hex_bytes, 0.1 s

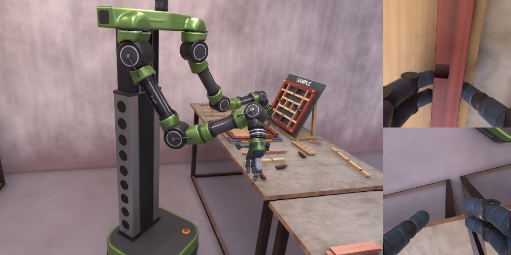R 269 529 951, 0 100 0, -7 0 100, 39, tips 0 -29 145, 12 27 147, -12 27 147. L 563 644 1860, 4 100 5, 97 -5 22, 24, tips 0 21 145, 12 -20 147, -12 -20 146. Base. Camera 677, 2 34 94, 100 -5 0

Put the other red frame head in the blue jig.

800800800800800800B0D8008008008008008008008008007F87FC81A800800800EDA800800800800800800800800800800800800
